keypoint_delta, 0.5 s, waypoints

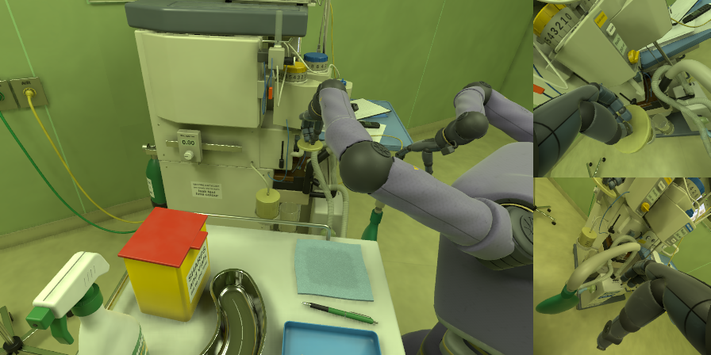R 457 500 814, 0 100 0, -62 0 78, 83, tips 17 -11 104, 26 92 107, 7 92 107. L 148 433 867, 0 100 1, 36 1 -93, 2, tips 17 -32 105, 26 -50 107, 7 -50 107. Camera 1459, 2 55 83, 100 -3 0

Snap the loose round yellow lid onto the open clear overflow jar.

R500516500500499499500499499 L499501501499500503503501494t498497499i500503499m500501500
